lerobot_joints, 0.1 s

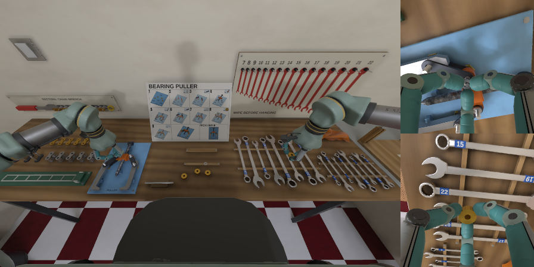R joints 115 66 -125 112 -112 89 -140, 440 -382 101, 0 0 -100, 92 -40 0, 19, tips 0 -17 146, 15 9 147, -16 9 146. L joints 70 65 -76 101 -133 106 17, 475 397 44, 0 1 -100, 97 26 1, 10, tips 0 12 132, 12 -6 133, -11 -6 133. Torso joints 331. Base. Head 0 46. Camera 121 0 567, 69 0 -73, 0 -100 0
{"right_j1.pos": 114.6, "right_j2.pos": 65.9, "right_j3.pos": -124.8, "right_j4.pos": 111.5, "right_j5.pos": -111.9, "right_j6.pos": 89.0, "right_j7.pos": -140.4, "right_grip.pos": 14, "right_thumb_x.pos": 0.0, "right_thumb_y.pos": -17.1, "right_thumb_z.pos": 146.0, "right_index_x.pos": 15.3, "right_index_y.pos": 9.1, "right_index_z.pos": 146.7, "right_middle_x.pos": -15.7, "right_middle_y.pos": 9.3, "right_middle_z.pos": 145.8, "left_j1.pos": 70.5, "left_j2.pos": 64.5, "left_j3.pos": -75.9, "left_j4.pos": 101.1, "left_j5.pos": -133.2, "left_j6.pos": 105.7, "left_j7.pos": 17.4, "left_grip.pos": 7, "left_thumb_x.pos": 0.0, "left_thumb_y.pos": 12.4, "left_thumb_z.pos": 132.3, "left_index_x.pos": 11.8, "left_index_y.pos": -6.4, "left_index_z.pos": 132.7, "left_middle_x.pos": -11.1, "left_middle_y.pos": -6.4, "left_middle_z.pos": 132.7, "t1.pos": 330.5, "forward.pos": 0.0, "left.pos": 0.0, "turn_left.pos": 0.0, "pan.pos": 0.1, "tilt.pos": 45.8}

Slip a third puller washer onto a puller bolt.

{"right_j1.pos": 114.6, "right_j2.pos": 65.9, "right_j3.pos": -124.8, "right_j4.pos": 111.5, "right_j5.pos": -111.9, "right_j6.pos": 89.0, "right_j7.pos": -140.4, "right_grip.pos": 3, "right_thumb_x.pos": -1.0, "right_thumb_y.pos": -7.1, "right_thumb_z.pos": 141.7, "right_index_x.pos": 2.8, "right_index_y.pos": 1.6, "right_index_z.pos": 140.3, "right_middle_x.pos": -1.5, "right_middle_y.pos": 1.3, "right_middle_z.pos": 138.5, "left_j1.pos": 70.3, "left_j2.pos": 64.5, "left_j3.pos": -75.9, "left_j4.pos": 101.0, "left_j5.pos": -133.2, "left_j6.pos": 105.5, "left_j7.pos": 17.5, "left_grip.pos": 0, "left_thumb_x.pos": 0.0, "left_thumb_y.pos": 9.4, "left_thumb_z.pos": 130.2, "left_index_x.pos": 6.7, "left_index_y.pos": -3.9, "left_index_z.pos": 129.2, "left_middle_x.pos": -6.8, "left_middle_y.pos": -3.7, "left_middle_z.pos": 129.7, "t1.pos": 330.5, "forward.pos": 0.0, "left.pos": 0.0, "turn_left.pos": 0.0, "pan.pos": 0.1, "tilt.pos": 45.8}
